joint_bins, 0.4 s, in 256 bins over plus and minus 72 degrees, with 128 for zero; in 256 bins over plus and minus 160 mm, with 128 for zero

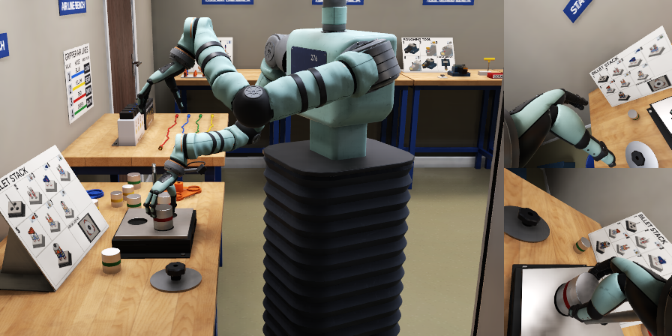R joints 8 29 -25 104 38 -71 38, 427 -200 103, 0 0 -100, 97 26 0, 50, tips 12 8 104, 18 70 106, 3 70 105. L joints 74 14 -43 99 95 -149 130, 462 -43 437, 0 0 -100, -100 0 0, 81, tips 13 10 103, 18 -89 104, 3 -90 105. Torso joints 378. Base. Camera 848 1360 707, -39 -87 -28, -91 41 0

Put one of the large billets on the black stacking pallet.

128 127 127 124 125 132 126 111 128 126 128 128 129 128 128 128 128 128 128 128 128 128 128 128 255 128 128 128 128 128 128 128 128 128 128 128 128 128
